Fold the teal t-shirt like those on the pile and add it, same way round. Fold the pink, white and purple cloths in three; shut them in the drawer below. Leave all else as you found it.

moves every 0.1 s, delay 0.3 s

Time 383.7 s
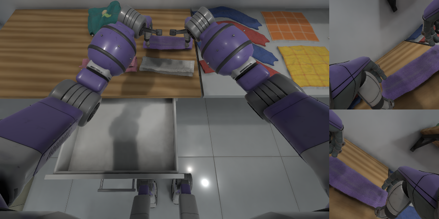C565 R528610385502597523508477597045t515518624i521578625m504579625r487579622e567573287 L484610388502598522492522403051t515486624i521421626m504420626r488420622e447576287 E500566

R500511504t500502500m500499500 L500510504t499500500i500500499m500501500r500501500
R500511502499500500500t500508499i500496499m500499499 L501511502498500500500i500499500
R500512501t500501500i500499500m500499500 L500512501
R500511501t500497500i500501500 L500510500
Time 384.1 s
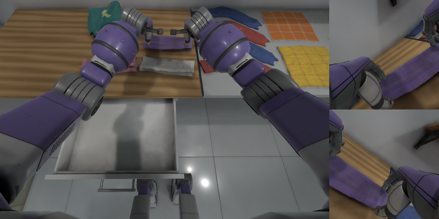C565 R529614388502598520507480598042t515519624i521576625m504576625r487577622e564571289 L484614390501598518493518402045t516483624i521423626m504422625r488421622e450573290 E500566

R500511500 L500511500
R500510499 L500511500
R500509500 L500510500
R500508500 L500508500
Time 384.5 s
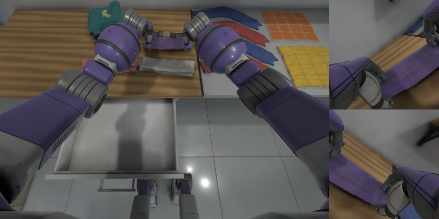C565 R528619389502598519507481598038t515521624i521574625m504575625r487575622e561572289 L484619391501599516493516402046t515484624i521422625m504423625r488422622e452573290 E500566

R500505500
hold
Lt501500500
hold
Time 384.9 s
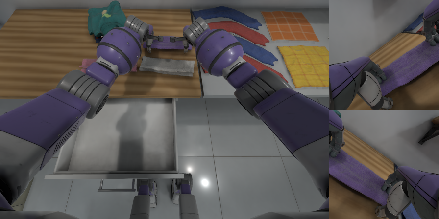C565 R528622389502598519507481598041t515519624i521575625m504575625r487575622e560572288 L484622391501599517493517402046t515484624i521422625m504423625r488422622e453573290 E500566

Rt500501500i500498500m500498500r500499500 Lt501498500i500502500m500502500r500502500
R500501501t500504500m500499500r500495500 L500502501501499500500t501495500i500503500m500501500r500506500
R500501501501500500500t501511499i500495500m500497500 Lt501488498i500507499m500503499r500506500
R500501502t501517497i500491499m500495499r500496500 L500502501502500500500t501482497i500510498m500505499r500505500
R501501502501500500500t501515497i500491499m500495499r500497500 L500502502t501485497i500510498m500505499r500504500
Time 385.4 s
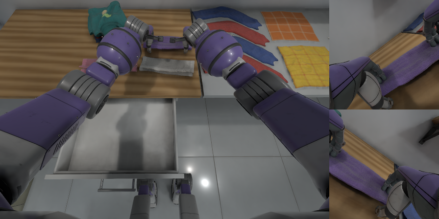C565 R528623389502598519507481598040t515519624i521574625m504574625r487574622e560572288 L484622391501599517493517402045t515483624i521423625m504424625r488423622e453573290 E500566

R500501502501500500500t501515496i500489498m500493499r500495500 L500501502501500500500t501487497i500510499m500506500r500504500
R500501501502500500500t501510497i500492498m500494499r500495500 L500501502501500500500t501490498i500509499m500506500r500505500
R500501501t500505499m500495500r500495500 L500501502502500500500m500505500r500505500
R501501502501500500500t499500501i500497500r500496500 Lt500498500m500504500r500505500
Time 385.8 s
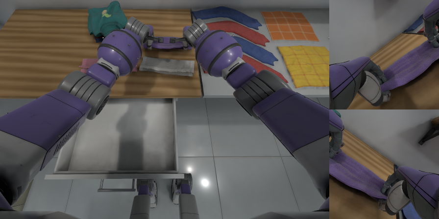C565 R528623389502598520507480598016t516536621i521565624m504569624r487569622e560572288 L485623392501598519493519402019t516465621i521433624m504429624r488430622e453573290 E500566

R501501502501500500500t499499501i500498500r500497500 L500501501501500500500t499502501i500502500r500505500
R501501502501500500500t499500501i500497500m500497500r500497500 L500502502502500500500t499503501
R500501502501500500500t499500501r500497500 L500502502t499503501r500503500
R500501502502500500500t499502500i500497500 L500501502501500500500t499501501m500501501r500502500
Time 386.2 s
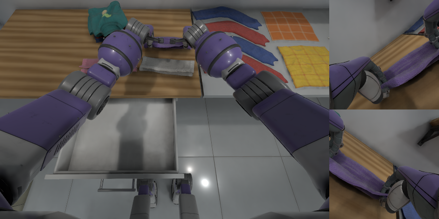C565 R528623390502597523507477597007t517541621i521561624m504564624r487563622e560573288 L485623393501598521493521403009t517460621i521438624m504435624r488436622e453573290 E500566

R500501502t500504499i500495499m500497500r500497500 L499501502501500500500t500494499i500504499m500503500
R501502502501500500500t500506498m500497499 L499501502502500500500t501489497i500506499m500504500r500501500
R501501502501500500500t500508497i500493498m500496499 L499502503t501487496i499508498m500504499r500502500
R500501502502500500500t500510497i499492498m500496499r500498500 L500502503501500499500t500488496i499509498m500505499r500502500
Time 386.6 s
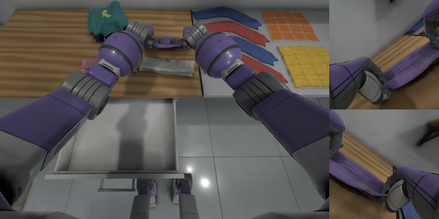C565 R528623391502597525507475597006t517540622i521560624m504562624r487560622e560573288 L485623394501597524493524403011t516463622i521439624m504437624r488439622e454574290 E500566

R500501502t500512496i499492497m500496499 L500502502501500499500i499510497r500502500
R500501502501500500500t500513495i499491497m500496499 L499502502502500500500t501488495i500510497m500505499r500502500
R500501502i500490497m500495499r500499500 Lt501487495i500510497r500502500
Lm500505498
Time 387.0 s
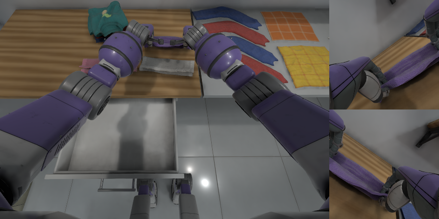C565 R529623391502596527506473596003t517541622i521559625m504559624r487557622e560573288 L485623395502597526493526404005t516459622i520440625m504440624r488441622e454573290 E500566

Rt501513495r500499500 Li500511497r500501500
Rt501514494i499489496m501495498r500499500 Lr500501500
Lt501486494i499511496
Rr500499500 Lm500505498r500502500
Rm500495498 Li499511496
hold
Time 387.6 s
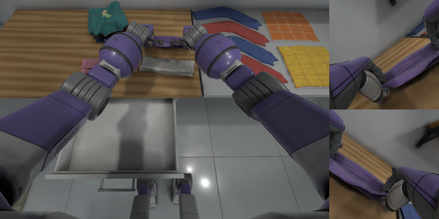C565 R529623392502596527506473596002t517541622i521559625m504558625r487555622e559573288 L485622395502596528493528404004t517460622i521441625m504441624r488444622e454574289 E500566

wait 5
R501498500501500500500 L499499500501499500500
R501495499502500500500 L499496499502499500500
R500492498503500500500 L499492498502500500500
R500489497503500499500e509501498 L499489498503500500500
R500487497504500500500 L500487497504500499500t501486495
